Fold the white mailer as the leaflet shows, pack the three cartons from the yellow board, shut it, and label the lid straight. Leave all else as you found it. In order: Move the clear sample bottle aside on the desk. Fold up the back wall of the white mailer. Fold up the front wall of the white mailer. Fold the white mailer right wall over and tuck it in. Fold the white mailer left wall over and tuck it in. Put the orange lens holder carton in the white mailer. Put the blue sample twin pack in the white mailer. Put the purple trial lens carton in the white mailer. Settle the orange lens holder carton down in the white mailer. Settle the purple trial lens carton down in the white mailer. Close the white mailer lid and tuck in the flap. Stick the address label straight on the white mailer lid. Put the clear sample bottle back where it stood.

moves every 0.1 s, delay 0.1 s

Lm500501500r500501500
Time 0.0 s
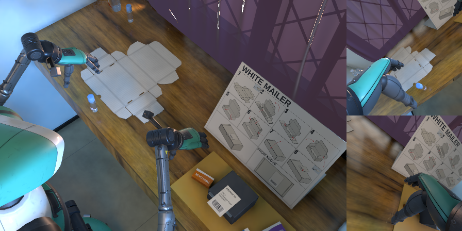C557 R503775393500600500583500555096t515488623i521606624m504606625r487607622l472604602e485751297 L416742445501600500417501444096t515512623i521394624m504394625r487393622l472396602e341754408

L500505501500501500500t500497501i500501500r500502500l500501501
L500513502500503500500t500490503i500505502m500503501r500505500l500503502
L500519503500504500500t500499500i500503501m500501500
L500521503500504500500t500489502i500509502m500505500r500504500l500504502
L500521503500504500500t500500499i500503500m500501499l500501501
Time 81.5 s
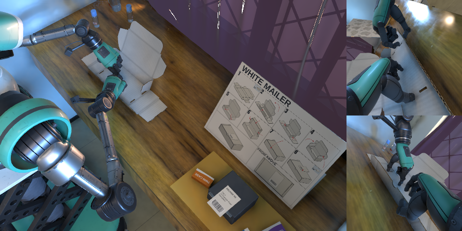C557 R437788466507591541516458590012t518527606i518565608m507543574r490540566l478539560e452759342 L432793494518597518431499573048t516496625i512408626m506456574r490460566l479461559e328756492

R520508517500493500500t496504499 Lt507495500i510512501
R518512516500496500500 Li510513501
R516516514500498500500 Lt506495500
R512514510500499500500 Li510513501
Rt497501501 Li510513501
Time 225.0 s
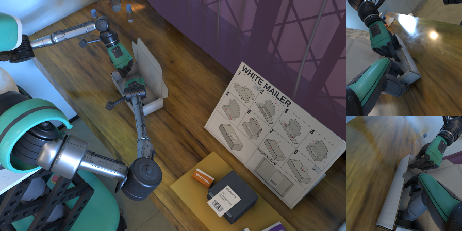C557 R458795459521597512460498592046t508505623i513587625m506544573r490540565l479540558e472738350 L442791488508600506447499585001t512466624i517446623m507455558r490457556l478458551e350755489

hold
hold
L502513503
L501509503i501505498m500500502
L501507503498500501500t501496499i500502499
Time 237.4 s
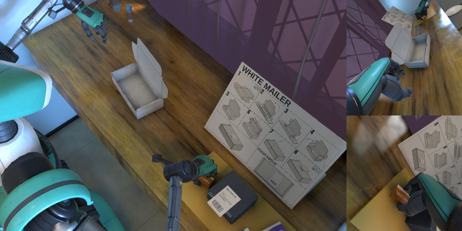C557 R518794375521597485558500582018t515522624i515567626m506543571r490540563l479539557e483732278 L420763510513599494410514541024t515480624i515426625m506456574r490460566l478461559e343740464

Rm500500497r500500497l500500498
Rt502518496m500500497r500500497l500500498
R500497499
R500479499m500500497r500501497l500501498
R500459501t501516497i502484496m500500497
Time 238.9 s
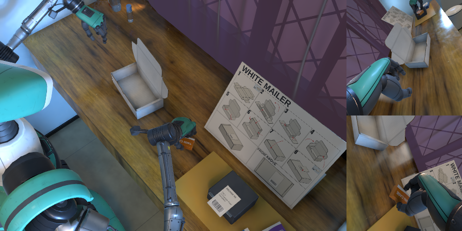C557 R500770400525597493527500596020t515522624i515568626m506545563r490543556l478542551e490733295 L420763510513599494410514541024t515480624i515426625m506456574r490460566l478461559e343740464

R467496542501482500500t501512498i502488497
R466497541501482500500t500510498i501490497e500503539
R467496542501483500500t501512498i502488497l501500500e499500540
R467496542500483500500t501514497i502486496
R467497542500482500500t501516497i502485496
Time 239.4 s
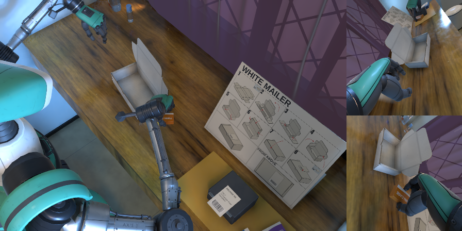C557 R483768422526597501495500600020t515522624i515567626m506545563r490543556l478542551e491736316 L420763510513599494410514541024t515480624i515426625m506456574r490460566l478461559e343740464

R468497542501482500500t501518496i502483495
R467497542501482501500t502519496i503481495
R467496542501483501500m500500499
R468496542501483500500
R470496539501483500500
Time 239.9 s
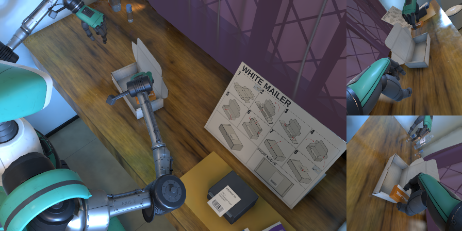C557 R466767445524597509464501593019t515522624i515567626m506545563r490543556l478542551e486735339 L420763510513599494410514541024t515480624i515426625m506456574r490460566l478461559e343740464

R481497524501489500500
R493499509
R500500500
Rt501513497i501487496r500501499l500500499
Rt500509499i500491498
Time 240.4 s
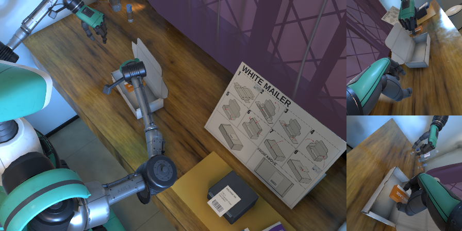C557 R458766456523597513450500586019t515522624i516567626m506545562r490543556l478542551e481733350 L420763510513599494410514541024t515480624i515426625m506456574r490460566l478461559e343740464

Rt501509498m500500501
Rl500500501
R501499500r500499501
hold
hold
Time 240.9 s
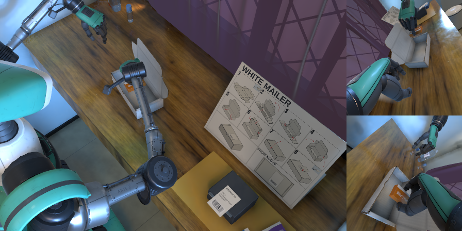C557 R458766456523597513450500586020t516522624i514568626m506545563r490543556l478542551e481733350 L420763510513599494410514541024t515480624i515426625m506456574r490460566l478461559e343740464

hold
R508517505
R516534509
R515543508t500510498i502489497e494511500
R509541505500499500500t500512498i502487497
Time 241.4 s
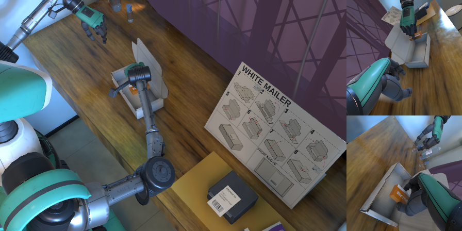C557 R462775458523597513450500586020t516522624i514568626m506545563r490542557l478542552e480735350 L420763510513599494410514541024t515480624i515426625m506456574r490460566l478461559e343740464

R504540502t500514497i502486496r500501499
R501537500t500516497i502485496l501500499
R500529499t500514497i502486496
R500518499t500508498i501492498
R500508500t500503500i500497500l500500501
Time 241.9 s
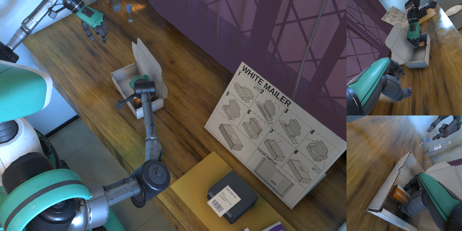C557 R464793459522597513449500586019t515522624i515567626m506545563r490543556l478542551e476741350 L420763510513599494410514541024t515480624i515426625m506456574r490460566l478461559e343740464

Rt500499500i500501500
Rt500499500i500501500
Rt500498500i500501500
Rt500498500i500502500
Rt500495500i500507500m500499502r500499502l500499501
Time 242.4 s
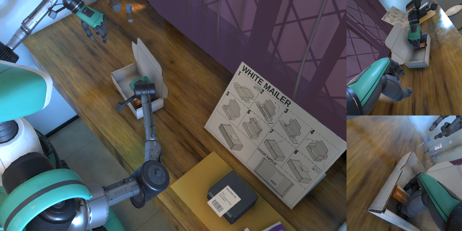C557 R464794459522597513449500586023t514519624i514570626m506545563r490543556l478542552e476742350 L420763510513599494410514541024t515480624i515426625m506456574r490460566l478461559e343740464

Rt501494500i501508499m500499505r500498503l500500503
Rt501497500m500498507r500498507l500499504
Rt500501500m500499507r500499504l501498505
Rt500502500m500500506
Rr500500502l501499503
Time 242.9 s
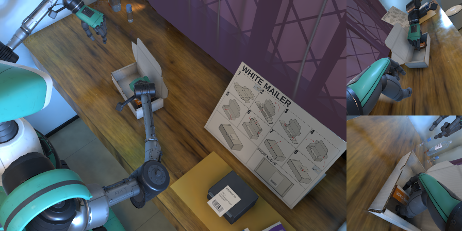C557 R464794459522597513449500586030t515515624i515578625m506543571r490541562l478540557e476742350 L420763510513599494410514541024t515480624i515426625m506456574r490460566l478461559e343740464

hold
Rl500500502
Rr500500502
R500496500
R500478500
R499457499m500500501r500499501
R496445498
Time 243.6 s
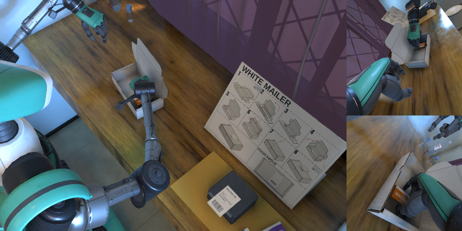C557 R464791459522597513449500586029t515516624i515578625m506544574r490541565l478539560e476741350 L420763510513599494410514541024t515480624i515426625m506456574r490460566l478461559e343740464

R492447494e512480500
R492453488500502500500
R495462481500505500500t500497500i500503500
R507477471500510500500
R520490462499514501500
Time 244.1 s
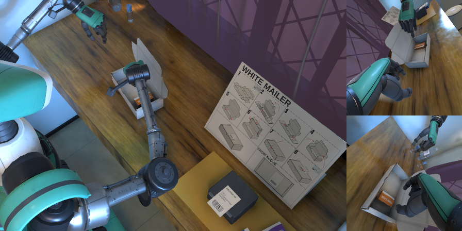C557 R461766454523596513452500588030t515516624i515578625m506544575r490540566l478539560e483733347 L420763510513599494410514541024t515480624i515426625m506456574r490460566l478461559e343740464

R528499456499516501500t500496500i500503500
R531502454499517500500t500497500
R532502455500518500500t500495500i500505500
R531502455499518500500t500498500i500502500e510499455
R531502455499518500500t500495500i499505500e507496456
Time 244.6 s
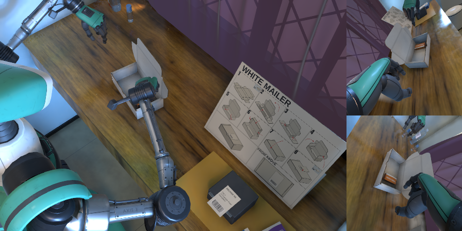C557 R474764432525597506478499598038t515511624i515583625m506544575r490540566l478539560e490735326 L420763510513599494410514541024t515480624i515426625m506456574r490460566l478461559e343740464

R532502455499518500500t500498500i499502500
R532502454499518500500t500495500i500504500
R532502454499518500500
R531502455499517500500
R531501455500517500500
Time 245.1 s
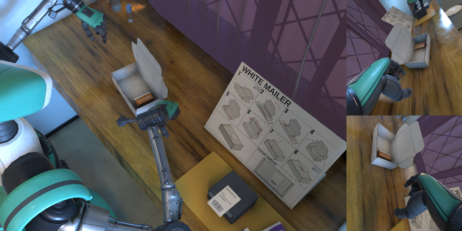C557 R490764408526597498510500599046t515505624i515588625m506544575r490540566l478539560e491733303 L420763510513599494410514541024t515480624i515426625m506456574r490460566l478461559e343740464

R531500455500517500500
R531500455499516500500
R532500455499515500500
R532500455499515500500e490476462
R531499455500515500500
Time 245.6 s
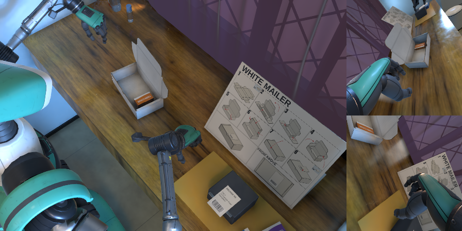C557 R506765384524597490538500592047t515504624i515589625m506544575r490540566l478539560e487726281 L420763510513599494410514541024t515480624i515426625m506456574r490460566l478461559e343740464

R531499455500514500500
R532499455499514500500
R532500454499514500500
R532499455500514500500
R531499455500514500500
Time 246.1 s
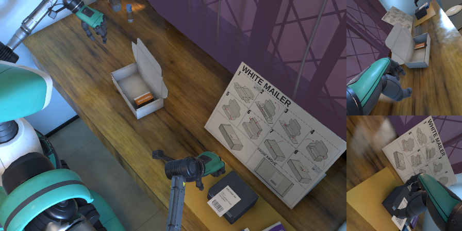C557 R522765360521597484561500579047t515504624i515589625m506544575r490540566l478539560e479713265 L420763510513599494410514541024t515480624i515426625m506456574r490460566l478461559e343740464

R532499455500514500500
R532499455500514500500
R532499454500515500500
R531499454499515500500
R531500455499514500500
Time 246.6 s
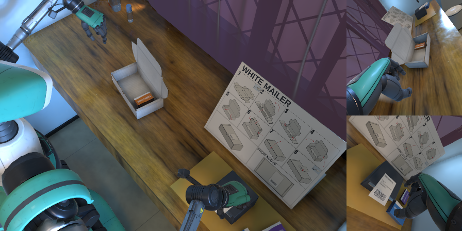C557 R538764336516597480579500561047t515504624i515589625m506544575r490540566l478539560e471702257 L420763510513599494410514541024t515480624i515426625m506456574r490460566l478461559e343740464

R530503457500513500500
R522517469500510500500
R513529482500506499500
R505524493
hold
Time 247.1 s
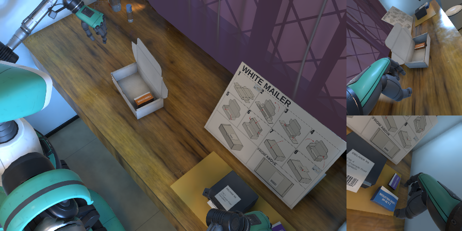C557 R550771318511597477590500545047t515504624i515589625m506544575r490540566l478539560e470700255 L420763510513599494410514541024t515480624i515426625m506456574r490460566l478461559e343740464

hold
hold
hold
R501516500500499500500
R501532500500498500500
